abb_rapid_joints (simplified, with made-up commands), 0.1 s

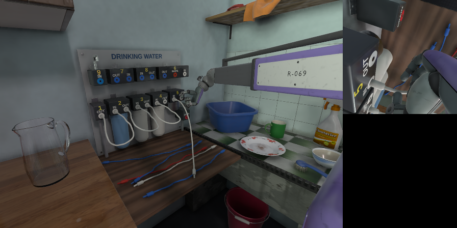R joints 28 85 282 47 -89 83, 815 -198 253, 42 90 -11, -3 -11 -99, 9, tips 18 28 104, 18 68 105, 6 36 86, -8 31 79, -18 32 70. Torso joints 708. Base. Camera 128 370 462, 77 -56 -31, -60 -80 -3
MoveAbsJ [28.3,85.4,282.3,46.7,-88.5,83.4], v10, fine, tool0;
g_MoveTo 8.7;
Set_thumb [17.8,28.1,103.7];
Set_index [17.6,67.7,105.3];
Set_middle [6.0,36.1,86.4];
Set_ring [-8.3,31.5,78.7];
Set_little [-17.7,32.0,70.2];
Set_torso [708.1];
Set_base [0.0,0.0,0.0];

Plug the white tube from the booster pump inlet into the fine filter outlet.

MoveAbsJ [29.8,85.3,263.7,45.0,-88.9,72.7], v800, fine, tool0;
g_MoveTo 8.5;
Set_thumb [17.7,27.5,104.1];
Set_index [18.0,67.7,105.5];
Set_middle [5.9,36.3,86.7];
Set_ring [-8.3,31.4,78.2];
Set_little [-17.6,32.2,70.8];
Set_base [0.2,0.0,0.0];
